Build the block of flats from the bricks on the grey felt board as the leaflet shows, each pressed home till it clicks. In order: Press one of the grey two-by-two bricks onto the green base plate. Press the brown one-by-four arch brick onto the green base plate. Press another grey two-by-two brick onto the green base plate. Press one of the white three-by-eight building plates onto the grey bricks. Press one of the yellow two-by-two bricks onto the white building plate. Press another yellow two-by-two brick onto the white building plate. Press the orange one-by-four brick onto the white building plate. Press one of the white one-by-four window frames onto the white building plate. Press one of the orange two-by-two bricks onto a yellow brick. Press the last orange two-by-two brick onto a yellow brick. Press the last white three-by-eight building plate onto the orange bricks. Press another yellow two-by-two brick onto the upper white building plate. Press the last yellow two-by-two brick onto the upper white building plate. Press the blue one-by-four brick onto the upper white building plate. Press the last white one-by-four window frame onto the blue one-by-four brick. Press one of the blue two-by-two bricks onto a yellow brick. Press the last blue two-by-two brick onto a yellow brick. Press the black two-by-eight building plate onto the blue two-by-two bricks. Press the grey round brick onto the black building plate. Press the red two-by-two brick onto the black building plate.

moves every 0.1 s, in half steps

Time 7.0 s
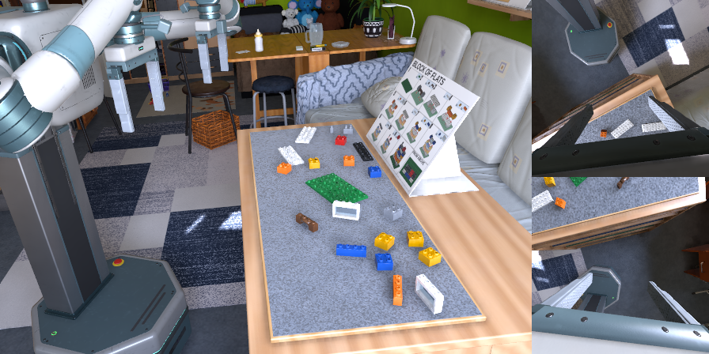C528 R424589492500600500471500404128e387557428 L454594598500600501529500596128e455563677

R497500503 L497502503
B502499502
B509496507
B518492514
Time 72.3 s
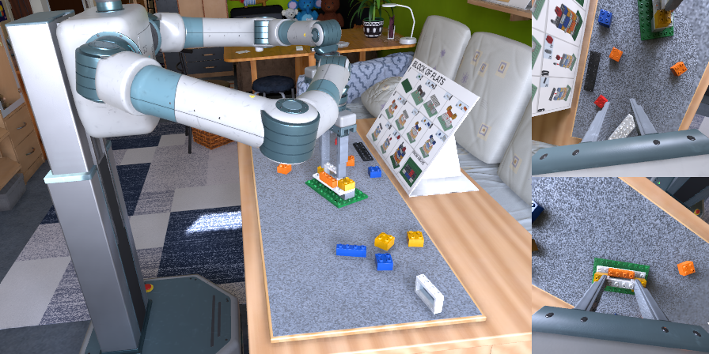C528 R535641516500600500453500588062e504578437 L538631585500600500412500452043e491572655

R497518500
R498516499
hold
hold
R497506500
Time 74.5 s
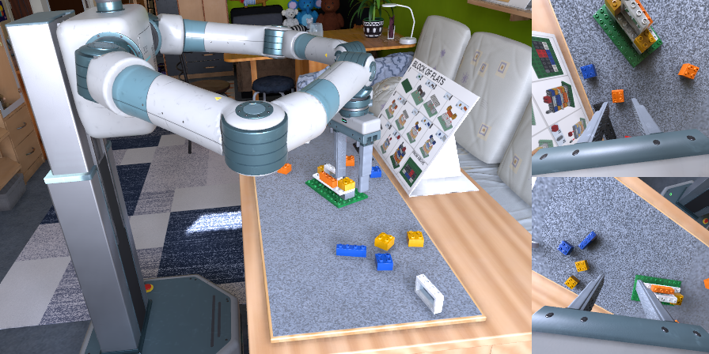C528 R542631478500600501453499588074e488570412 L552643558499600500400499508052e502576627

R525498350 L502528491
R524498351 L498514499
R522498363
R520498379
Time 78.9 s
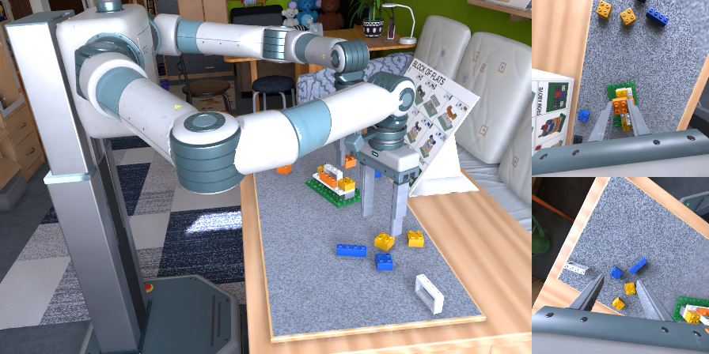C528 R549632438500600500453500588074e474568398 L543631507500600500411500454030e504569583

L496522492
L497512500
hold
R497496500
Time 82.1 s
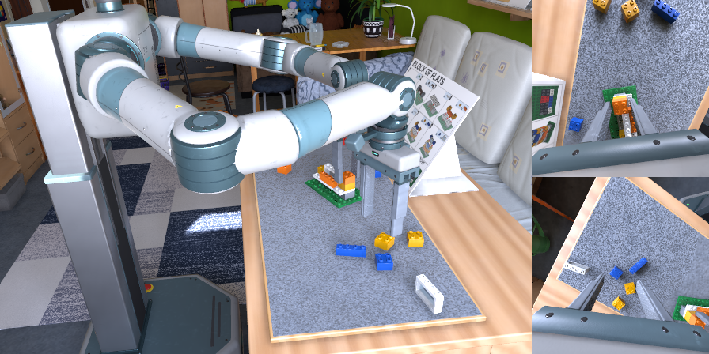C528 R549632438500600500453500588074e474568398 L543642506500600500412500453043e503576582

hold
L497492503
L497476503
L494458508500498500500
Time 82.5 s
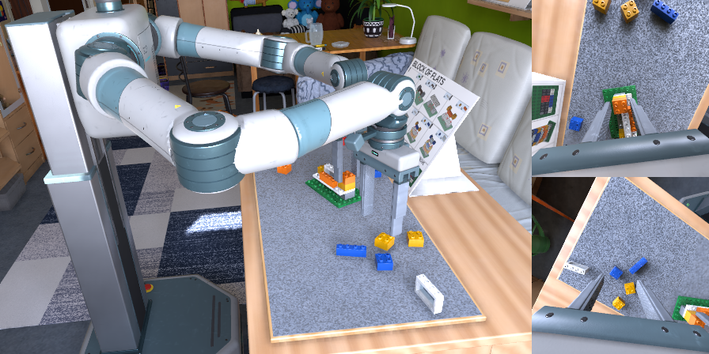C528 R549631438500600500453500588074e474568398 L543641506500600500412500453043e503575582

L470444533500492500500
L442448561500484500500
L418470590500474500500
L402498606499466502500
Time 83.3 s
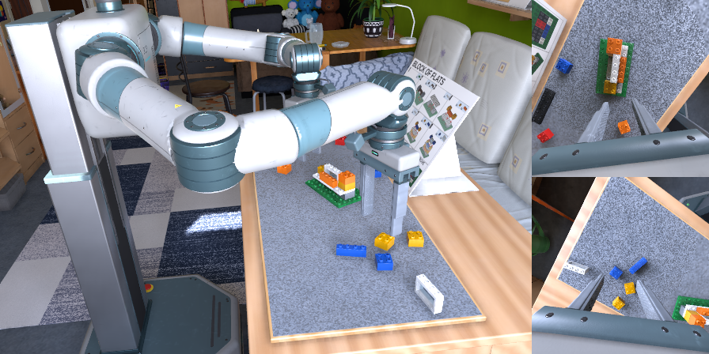C528 R549631438500600500453500588074e474568398 L521636531502600499429501430052e503580617

L403536602502464504500
L417540587502470504500
L443544559
L468542533500490503500
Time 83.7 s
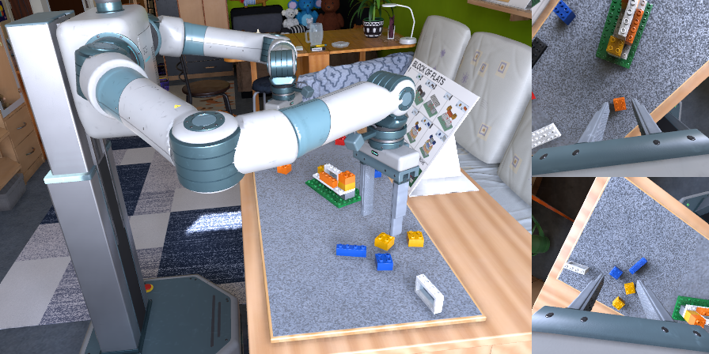C528 R549631438500600500453500588074e474568398 L504643548501600500446500416052e498584633

L487530513
L495514503
hold
hold
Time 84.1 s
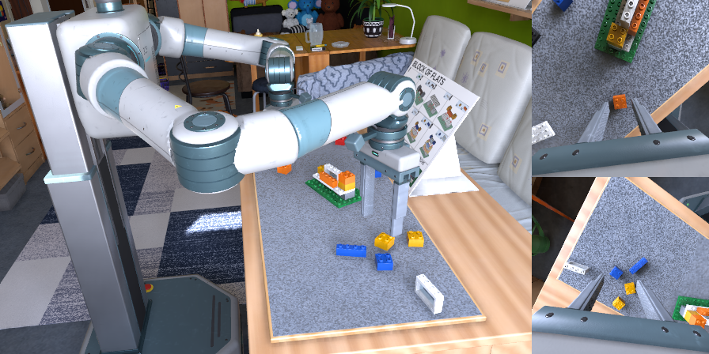C528 R549631438500600500453500588074e474568398 L503647550500600500447500415052e497586634

hold
hold
L497516503
L497532503
L497540503
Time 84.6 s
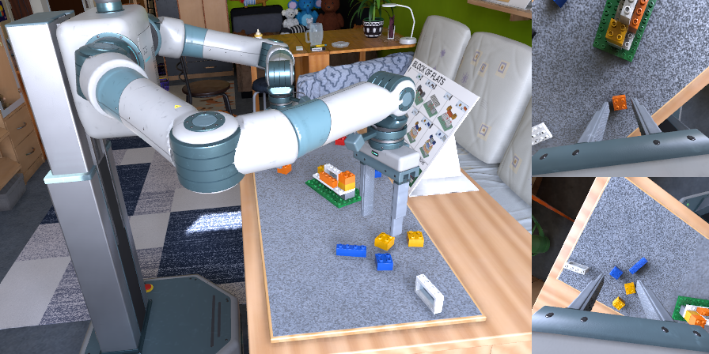C528 R549631438500600500453500588074e474568398 L503651550499600500447500415052e497588634

L500534503
L499522502
hold
hold
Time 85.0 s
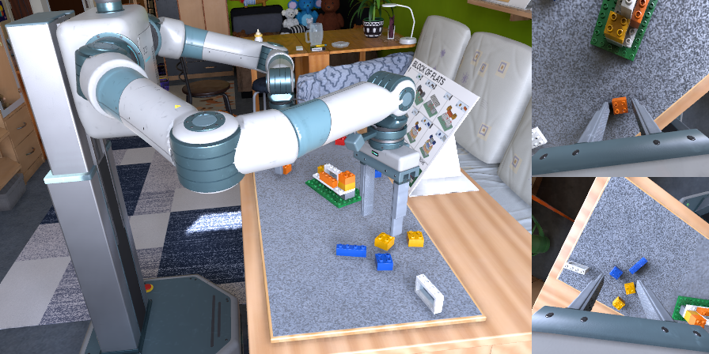C528 R549631438500600500453500588074e474568398 L503654550500600500447500415052e496590634

L499498502501498498460
L499498502501500498460
L499498502500500500466
hold
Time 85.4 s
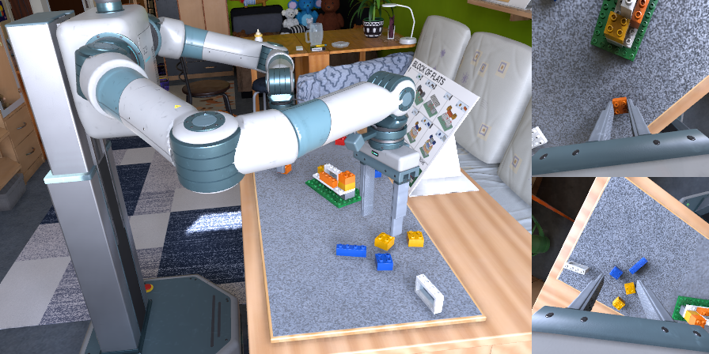C528 R549631438500600500453500588074e474568398 L503654550500600500448500415030e496590634

hold
hold
L497480503
L500460500
L517432486498508499500
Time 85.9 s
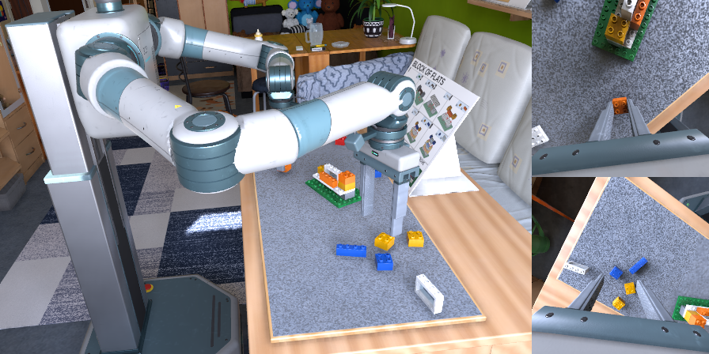C528 R549631438500600500453500588074e474568398 L503652550500600500448500415030e496589634

L535418470500520500500
L562414450500536500500
L580422434500548500500
L594434427501554498500
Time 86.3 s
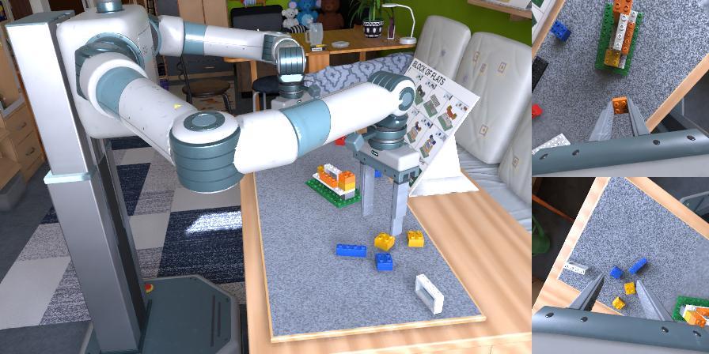C528 R549631438500600500453500588074e474568398 L512638542499600500434500425030e501579626

L595444426500556497500
L587462432500548497500
L574480442498538499500
L549506463498522499500
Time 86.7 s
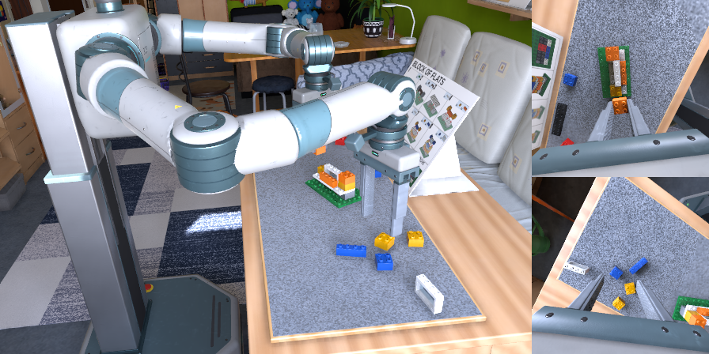C528 R549632438500600500453500588074e474568398 L528631530499600501415499448030e505571611

L525522482
L508522496498504496500
L500512503
hold
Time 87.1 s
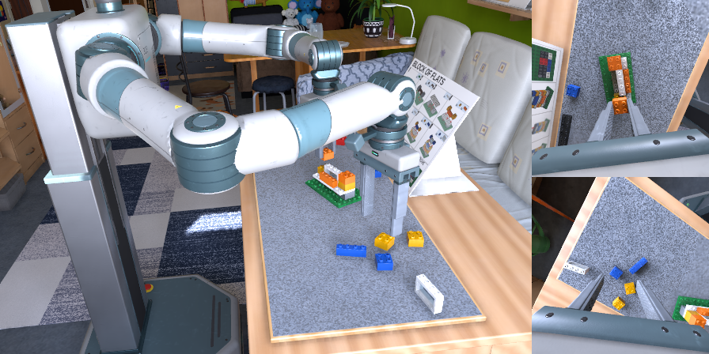C528 R549631438500600500453500588074e474568398 L531634528500600500412500452030e505572609

hold
hold
L496506502
L496512502
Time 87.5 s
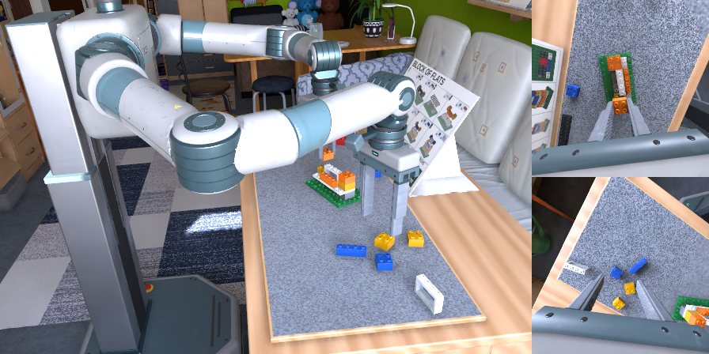C528 R549631438500600500453500588074e474568398 L531635528500600500412500452030e505572609

L497522503
L497526503
L499524502
L499518502
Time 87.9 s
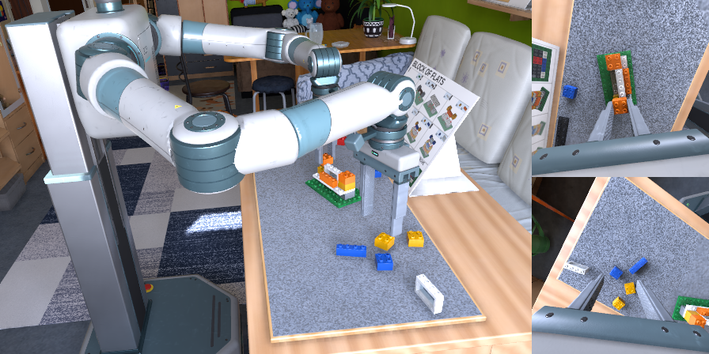C528 R549631438500600500453500588074e474568398 L531639528500600500412500452030e504575609

L500512500
L497508500
L497504500
L497502500
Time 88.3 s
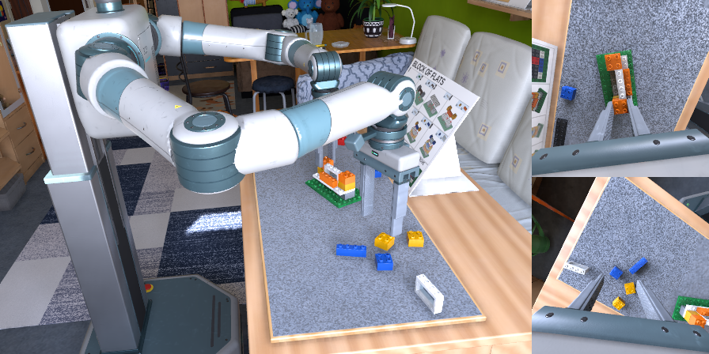C528 R549631438500600500453500588074e474568398 L531641528500600500412500452030e504576609

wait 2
L499506502
L499512502
L497516500
L497518500
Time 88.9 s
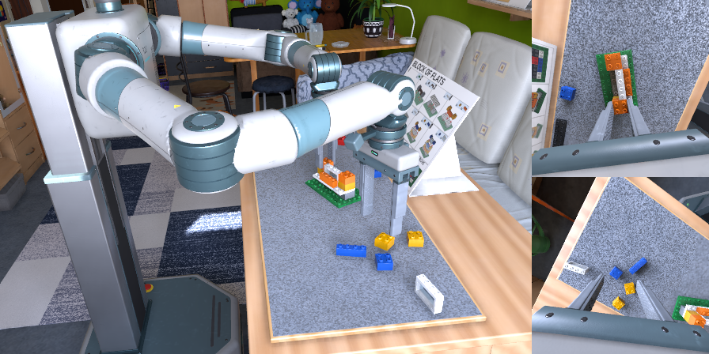C528 R549631438500600500453500588074e474568398 L531642528501600500412501452030e504577608

hold
L499514502
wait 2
L497506500
L497500500
L497498500
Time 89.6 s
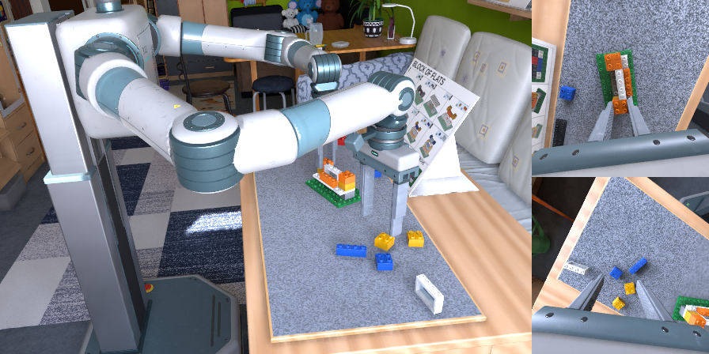C528 R549632438500600500453500588074e474568398 L531642528500600500412501452030e504577608

L497498500500500500513
hold
hold
hold
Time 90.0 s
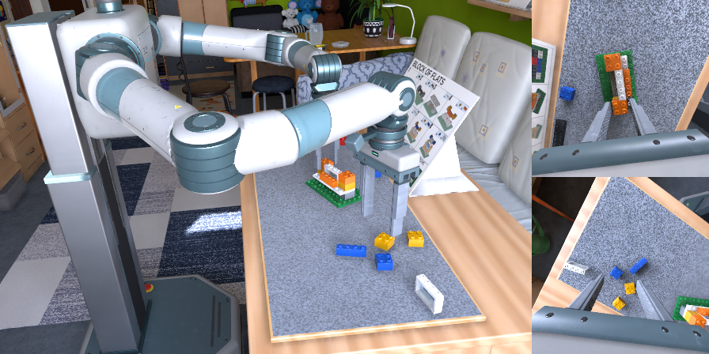C528 R549631437500600500453500588074e474568398 L531642527500600501412501452043e504576608

L497494503
L498476506
L497456513
L495450550500508500500
